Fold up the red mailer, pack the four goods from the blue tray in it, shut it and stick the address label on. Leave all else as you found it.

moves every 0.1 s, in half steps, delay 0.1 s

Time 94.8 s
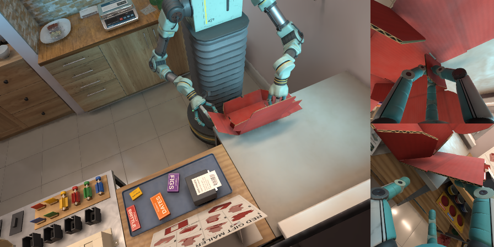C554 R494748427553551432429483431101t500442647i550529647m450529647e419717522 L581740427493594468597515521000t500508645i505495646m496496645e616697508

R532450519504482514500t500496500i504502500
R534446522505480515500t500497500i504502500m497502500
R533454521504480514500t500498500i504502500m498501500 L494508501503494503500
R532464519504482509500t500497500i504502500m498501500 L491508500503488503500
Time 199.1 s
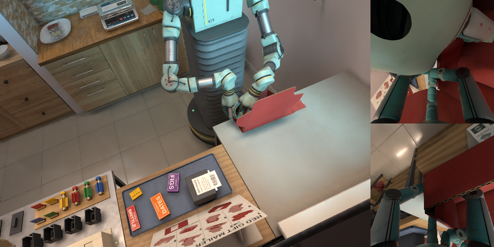C554 R525748428510596473575475439047t500472646i532519647m475515647e450688446 L530733413450582471550554567000t500504636i506496643m494496643e587701493

Ri495497500 Li478514479m522516477
Lt500497498i482512483m518514482
Ri496498499 Lt500503502i489509491m512510490
Ri496498499 Lt500508505i496505497m504506496
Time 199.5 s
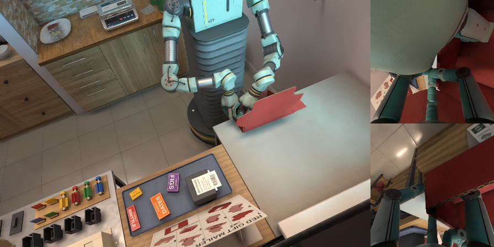C554 R525748428510596473575475439045t500472646i529517647m475515647e449688446 L530733413450582471550554567000t500504635i506497641m495497642e587701493

Lt500506504i494506495m506507494
Lt500498499i484512484m517513483
Lt500494496i479514479m521516478
Li480514480m520515479
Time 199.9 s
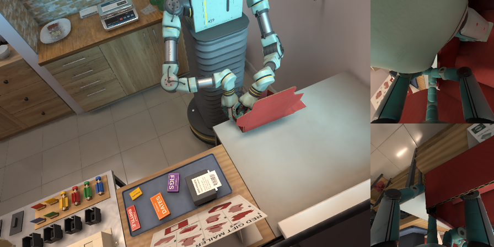C554 R525748428510596473575475439044t500472646i528516647m475515647e449688446 L530733413450582471550554567000t500505635i506497641m495497641e587701493

Li481513481
Lt500499500i486511487m515512486
Lt500501502i489509491m512510490
Lt500494497i481513481m519515480
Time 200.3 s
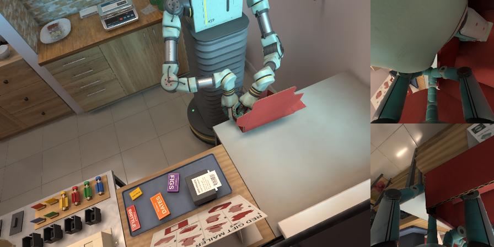C554 R525748428510596473575475439044t500472646i527516647m475515647e449688446 L530733413450582471550555567000t500506635i506498640m495497641e587701493

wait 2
Li481513482m519515481
hold
Lt500494497
hold
Li481514482
Ri499500499
hold
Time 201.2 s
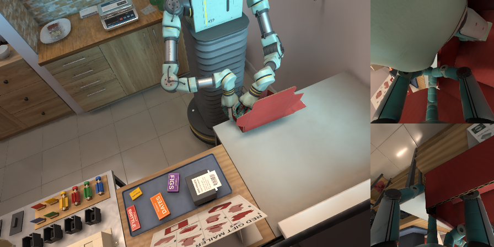C554 R525748428510596473575475439044t500472646i527516647m475515647e449688446 L530733413450582471550554567000t500507635i506498640m495498640e587701493

hold
hold
hold
hold
Ri499499500
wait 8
Ri500499500 Lt500493498
hold
hold
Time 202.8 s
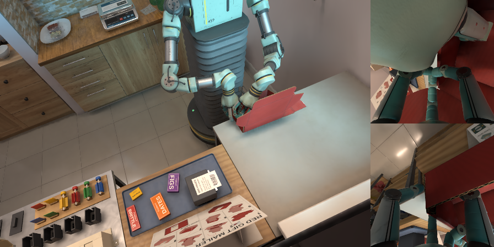C554 R525748428510596472575475439044t500472646i528516646m475515647e449688446 L531733413450582471550554567000t500507635i506498640m495498640e587701493

Ri499500500
hold
hold
Lt500494497
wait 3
L504508505
Ri499499500 L504504505
L502500506
Rt500504500m504497500 L502496504
Ri499500500m505497500 L502494504i481514482
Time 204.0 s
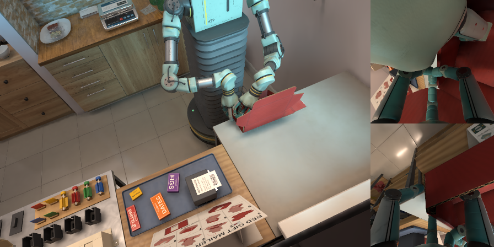C554 R525748428510596473575475439044t500472646i528516647m475515647e449688446 L531733413450582471550554568000t500507636i506498640m495498640e587700493

R503498503t500504500i499500500m505497500 Lt500497500i486511488m514511487
Rt500504500i499500500m505497499 L502496504t500502503i493506495m508507494
R504498505t500504501i500500499m505497500 Lt500507506i500501501m501502500
Rt500504500i500499500m505497500 Lt500512507i506497504m494498504
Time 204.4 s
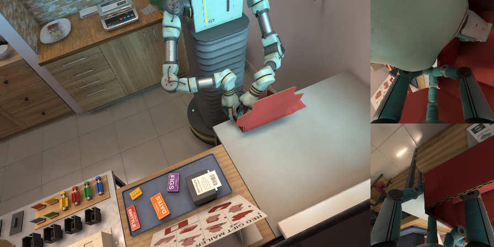C554 R525748428510596473575475439037t500476646i528516647m480511647e449688446 L531732413450582472550554568000t500508637i506499640m494499641e587700493

Rt500505500i500499500m504498500 Lt500512507
Rt500506500i500500501m505497500 Lt500503502i493504495m507505494
Rt500505500i499500500m505497500 Lt500491496i479512483m521512482
Rt500505500i499500500m505497500 Lt500486493i473514478m527514477
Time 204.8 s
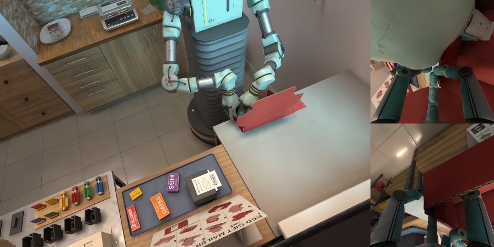C554 R526748428510596473575475439029t500482647i529516647m485508647e450688446 L530731413450582471550554567003t500510639i510498643m491498643e588700493

Rt500505500m505497500 Li478512481m523512481
Rt500505500m505497500 Lt500493497i484509488m517509487
Rt500505500m505497500 Lt500500501i491505494m510505493
Rt500505500m506497500 Lt500506503i498501499m503501499
